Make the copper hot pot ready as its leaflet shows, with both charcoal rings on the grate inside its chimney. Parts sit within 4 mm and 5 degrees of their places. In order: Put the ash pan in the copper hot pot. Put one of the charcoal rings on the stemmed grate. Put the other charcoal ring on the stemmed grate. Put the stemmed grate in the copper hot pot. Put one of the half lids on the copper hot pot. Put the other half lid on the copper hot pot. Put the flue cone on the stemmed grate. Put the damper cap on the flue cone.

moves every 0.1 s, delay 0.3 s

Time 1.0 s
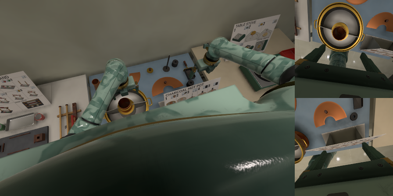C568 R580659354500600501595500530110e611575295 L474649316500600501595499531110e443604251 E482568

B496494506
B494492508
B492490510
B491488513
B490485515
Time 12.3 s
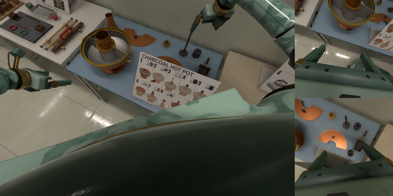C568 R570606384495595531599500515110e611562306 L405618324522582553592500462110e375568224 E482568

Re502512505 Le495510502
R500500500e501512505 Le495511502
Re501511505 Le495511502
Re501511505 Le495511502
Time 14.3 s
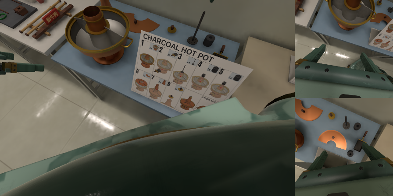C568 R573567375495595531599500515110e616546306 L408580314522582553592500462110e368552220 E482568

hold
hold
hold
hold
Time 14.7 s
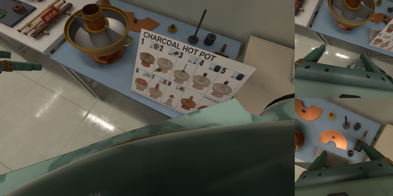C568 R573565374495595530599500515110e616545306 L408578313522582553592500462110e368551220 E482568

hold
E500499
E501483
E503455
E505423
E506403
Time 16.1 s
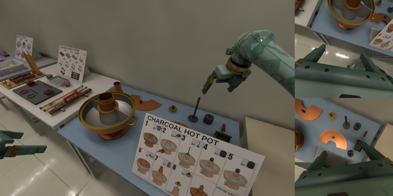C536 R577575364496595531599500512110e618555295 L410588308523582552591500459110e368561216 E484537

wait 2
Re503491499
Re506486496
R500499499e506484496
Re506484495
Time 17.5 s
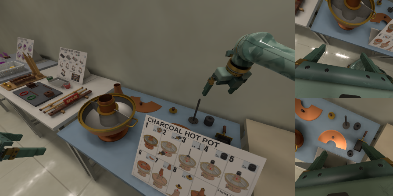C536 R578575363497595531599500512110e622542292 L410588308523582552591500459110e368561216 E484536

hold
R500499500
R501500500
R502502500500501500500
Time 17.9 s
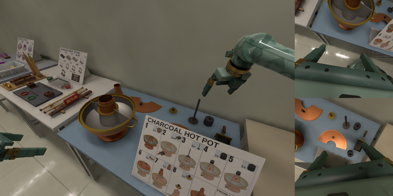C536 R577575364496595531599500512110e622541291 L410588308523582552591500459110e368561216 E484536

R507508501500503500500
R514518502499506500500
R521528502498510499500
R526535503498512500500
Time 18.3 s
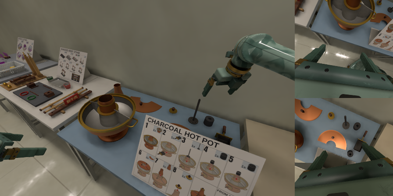C536 R578576364497595531599500511110e622541291 L410588308523582552591500459110e368561216 E484536

R528538504498513500460
R529539503498514500460
R529539503498514500461
R530539504498514500500
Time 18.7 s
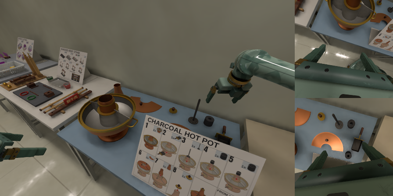C536 R588590365501596528600500495109e624543289 L410588308523582552591500459110e368561216 E484536

R530540504498514501500
R529540504498514501500
R527538503498514500500
R526535503498513500500
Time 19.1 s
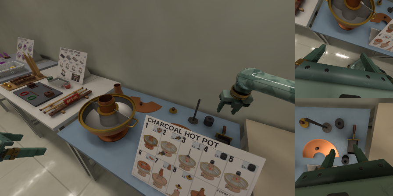C536 R601608367507597523596500473057e625547288 L410588308523582552591500459110e368561216 E484536

R520528503499510501500
R513519502500506501500
R507510501500503500500
R503503500
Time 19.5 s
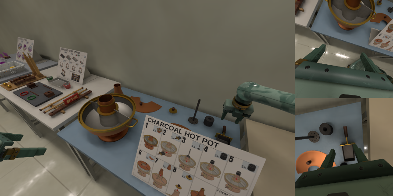C536 R613624369510598517589499454057e622552290 L410588308523582552591500459110e368561216 E484536

hold
hold
hold
hold
hold
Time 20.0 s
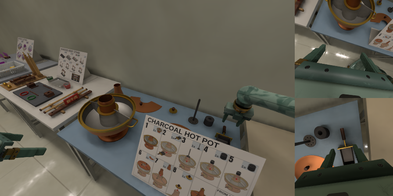C536 R616628369510598517587500451057e621554292 L410588308523582552591500459110e368561216 E484536

hold
R501502500500501500500
R501506501501501500500
R502516503
R504526505502500499500
R506534508503500498500e489512510
R506538508503501498500
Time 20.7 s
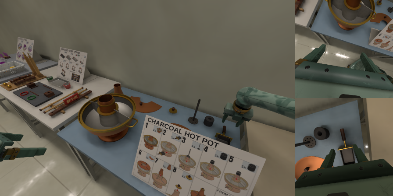C536 R616630370510598518587500450057e621554292 L410588308523582552591500459110e368561216 E484536

R505535508503501499500
R504532506503500499500
R504524505
R503517504
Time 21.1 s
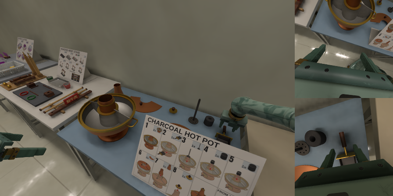C536 R619646373512597520586500449057e616560296 L410588308523582552591500459110e368561216 E484536

R501509502
R500504501
hold
hold
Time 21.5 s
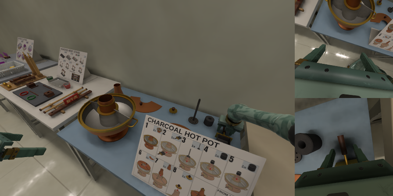C536 R620655375513597522586500449057e609567300 L410588308523582552591500459110e368561216 E484536

R500499500500500500460
R500499499500500500460
R500500499500500500464
hold
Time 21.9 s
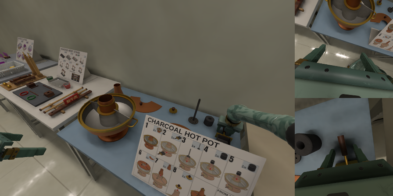C536 R620656376513597523586500449051e608568300 L410588308523582552591500459110e368561216 E484536

hold
hold
hold
hold
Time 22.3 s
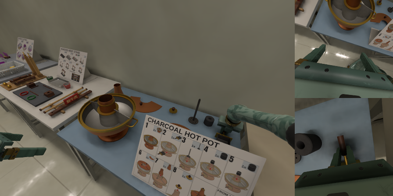C536 R620656376513597523586500449017e608568300 L410588308523582552591500459110e368561216 E484536

R501498500
R500495500
R499487501500499500500
R497477501500497500500 L500499499
R491468502500493500500
R485462504499489500500
R478460504499486500500
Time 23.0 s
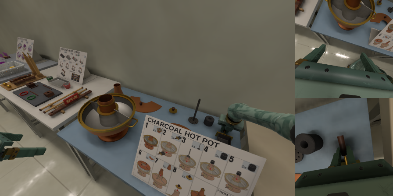C536 R620652376513596523587500450017e610567299 L410588308523582552591500459110e368561216 E484536

R472461502499484501500
R467461499499482501500
R465462497500482500500
R463463496500482500500
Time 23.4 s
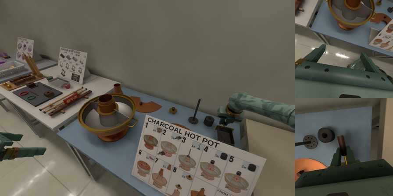C536 R612636377509596525594500467017e615559297 L410588308523582552591500459110e368561216 E484536

R463465495499483501500e501487502
R464468493499484501500
R466471493499485500500
R475480494499488500500
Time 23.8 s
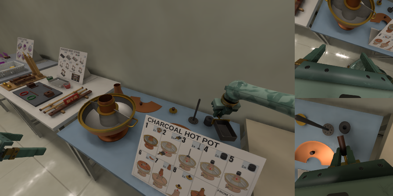C536 R597620376502596527600499494017e619553295 L410588308523582552591500459110e368561216 E484536

R484487497499492501500
R491493498
hold
hold
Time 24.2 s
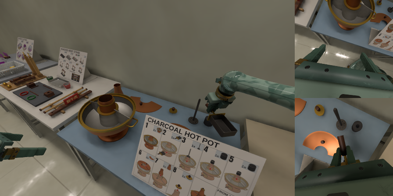C536 R584609374497596526599499514017e619549295 L410588308523582552591500459110e368561216 E484536

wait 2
R498497499499499499500
R493494497499497499500
R483486494500493500500
R473479492500488500500
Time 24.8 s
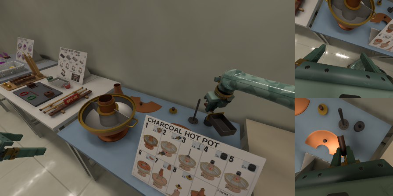C536 R583608373496597526599500515017e618549295 L410588308523582552591500459110e368561216 E484536

R465474488499484500500
R459472486499483500500
R456472483499482500500
R454473481499481500500
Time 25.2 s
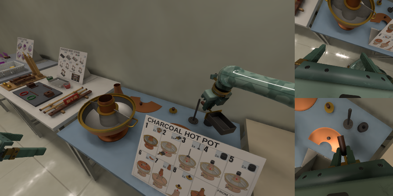C536 R575603371494597525597499526017e618548297 L410588308523582552591500459110e368561216 E484536

R454475479499481501500
R454477478499481501500
R453479476499481500500e484490514
R454483474499482500500e483490514
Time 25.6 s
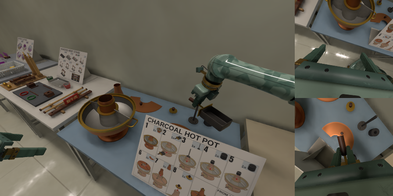C536 R556591364488597522586499552017e614545301 L410588308523582552591500459110e368561216 E484536

R454485473500482500500
R453487472500481500500
R454490472499482500500
R454494472499482500500
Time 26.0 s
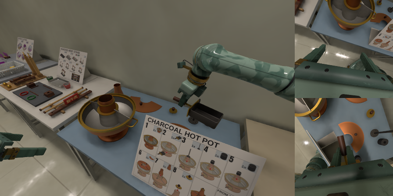C536 R536582354481597517568500573017e607542307 L410588308523582552591500459110e368561216 E484536

R453497471499482500500
R453500471499482501500
R455504472500482501500
R455508472500482500500
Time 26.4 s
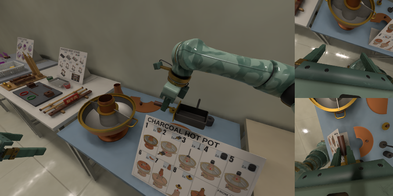C536 R515578342478597511544500590017e595539314 L410588308523582552591500459110e368561216 E484536

R455512474500483500500
R455516475500483500500
R456520477500483500500
R457524479500482501500
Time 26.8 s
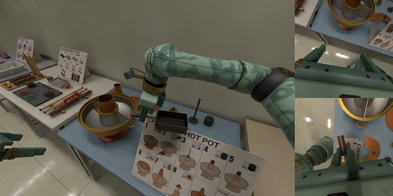C536 R495580329475597504518500598017e579540320 L410588308523582552591500459110e368561216 E484536

R459527482500483501500
R460530485500484500500
R462534487500483500500
R464537490500483501500
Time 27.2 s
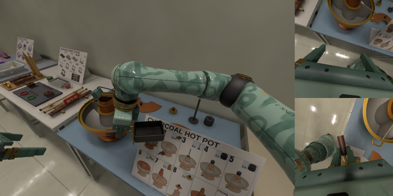C536 R474590319475597497490501599017e560547322 L410588308523582552591500459110e368561216 E484536

R469540493501483501500
R475543497501484500500
R484546502501484500500
R493548506501484500500
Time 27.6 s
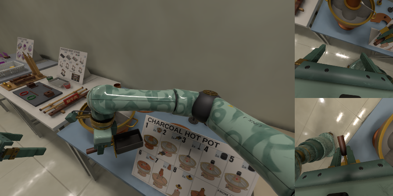C536 R457605313476597489464502593017e542559319 L410588308523582552591500459110e368561216 E484536

R504548509500486500500
R511546510501489500500
R510545508501494500500
R507541504501498500500
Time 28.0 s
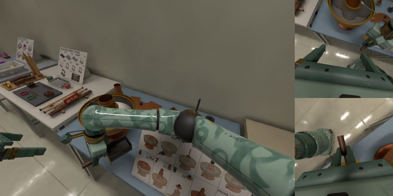C536 R449625313480597483440501580017e531571311 L411588308523582552591500459110e368561216 E484536

R504535502
R503527502
R502516501
R502507501
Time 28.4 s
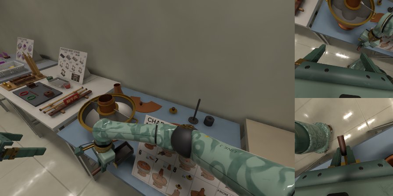C536 R452645315481596481431501573017e531581306 L410588308523582552591500459110e368561216 E484536

hold
hold
R501500500
R501500500501500499500
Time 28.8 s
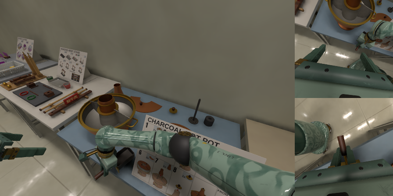C536 R452653316481596482432501573017e529584303 L410588308523582552591500459110e368561216 E484536

hold
R500499500
R501501499
R501503498500500500500
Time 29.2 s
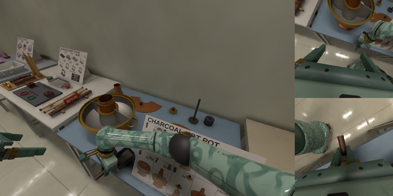C536 R452653316482597482432501573017e529584303 L410588308523582552591500459110e368561216 E484536

R501504498
R501504499
R501504500
R501504500
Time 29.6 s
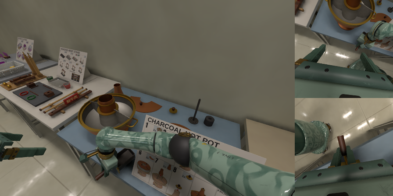C536 R453655316481597482432501573017e529584303 L410588308523582552591500459110e368561216 E484536

R500504500500500500500
R500498500
hold
hold
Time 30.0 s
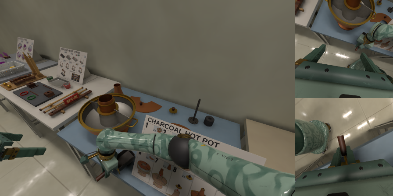C536 R453656316482597482432500573017e529585302 L410588308523582552591500459110e368561216 E484536

hold
hold
hold
R501500500500500500527
R501499499
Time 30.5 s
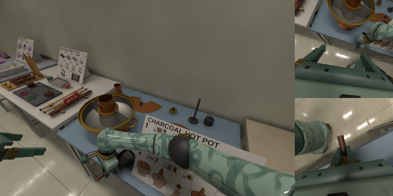C536 R453656316481596482432501573017e529585302 L410588308523582552591500459110e368561216 E484536

hold
R500500500
R500500500
R501497500
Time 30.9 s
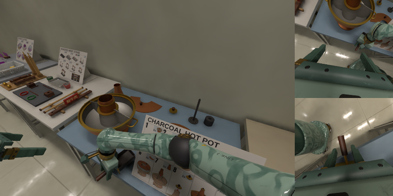C536 R453656315481596481432501573044e529585302 L410588308523582552591500459110e368561216 E484536

R502492501
R502482502
R502471501
R502460499
